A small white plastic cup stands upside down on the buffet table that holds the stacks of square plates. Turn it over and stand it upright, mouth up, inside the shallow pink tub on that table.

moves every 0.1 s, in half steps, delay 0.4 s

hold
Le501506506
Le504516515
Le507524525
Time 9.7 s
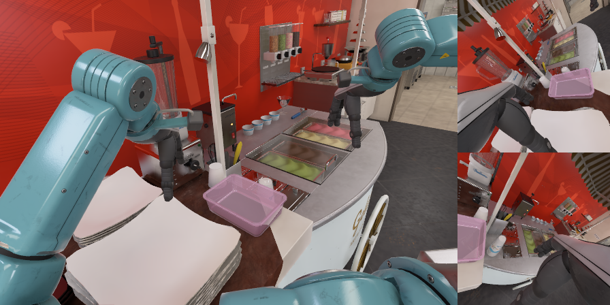C528 R563560379500600500496500600096t515488623i521606624m504606625e636519343 L471562348500600500504500400096t515512623i521394624m504394625e443560276

Le509528531
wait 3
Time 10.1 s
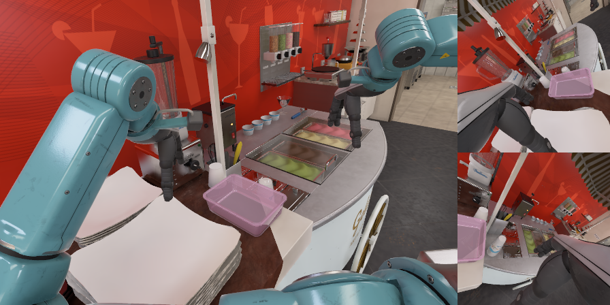C528 R562560379500600500496500600096t515488623i521606624m504606625e636519343 L471562348500600500504500400096t515512623i521394624m504394625e444563279

L503506517t500498501i500502501m500503500e496482492
L506514539500498500500t500492501i500508501m500508500e493470493
L507524562500494500500t500489501i500511501m500512500e501480523
L509530580501492498500t500493500m500511500e512510555
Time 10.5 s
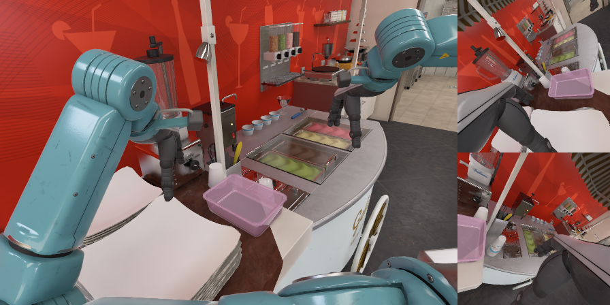C528 R563560379500600500496500600096t515488623i521606624m504606625e636519343 L471562348500600500504500400096t515512623i521394624m504394625e445566281

L514534594503492500500t500495500i500504500m500505500e526532583
L516538601502492501500t500496500i500502500
L518538602502492501500t500486501i500509501m500504500
L518538602502492501500t500497500i500501500m500501500
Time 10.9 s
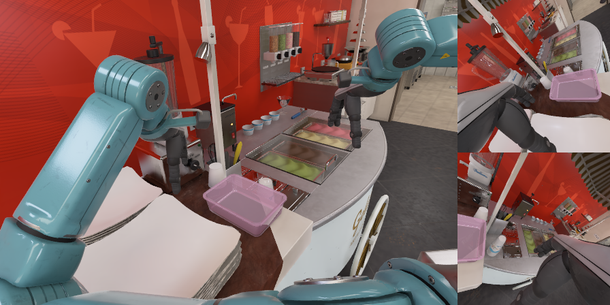C528 R563560379500600500496500600096t515488623i521606624m504606625e636519343 L472567360500600499508499400082t515502624i521405625m504405625e445562286

L515540602502492501500t500501500i500500499
L515540602502492501500i500497499m500499500
L515540602503492500500t500503500
L515540602503492500500
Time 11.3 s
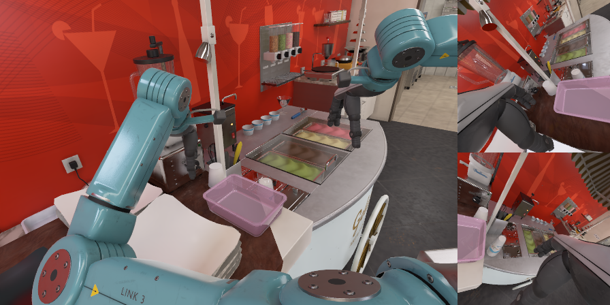C528 R563560379500600500496500600096t515488623i521606624m504606625e636519343 L475574379500600499513499401069t515494625i521411626m504409625e451568301

L515542599502492501500
L516544598502492501500
L515548595502492501500
L513552591502494501500
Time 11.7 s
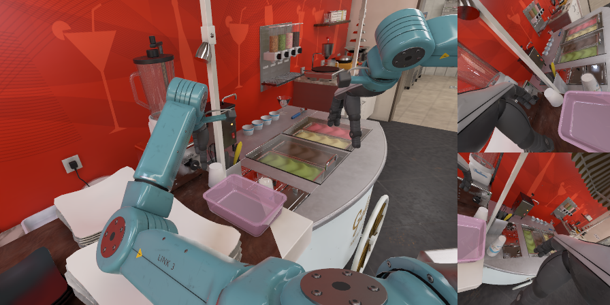C528 R563560379500600500496500600096t515488623i521606624m504606625e636519343 L478582400500600499519499402075t515498625i521408625m504408625e462571316

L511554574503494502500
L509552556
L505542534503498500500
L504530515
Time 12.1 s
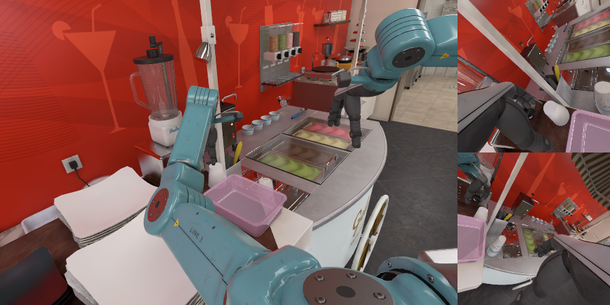C528 R563560379500600500496500600096t515488623i521606624m504606625e636519343 L481593423500600499525498403075t515498625i521408625m504408625e479569332

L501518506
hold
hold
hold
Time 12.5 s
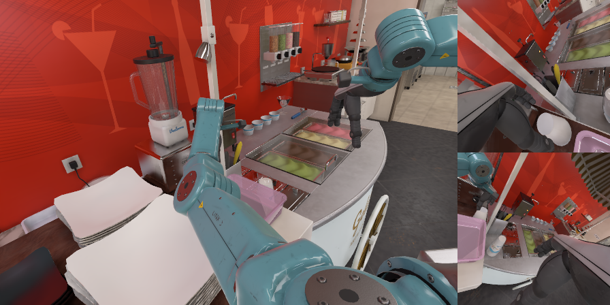C528 R563560379500600500496500600096t515488623i521606624m504606625e636519343 L483602431500600500527500404075t515498625i521408625m504408625e487567337

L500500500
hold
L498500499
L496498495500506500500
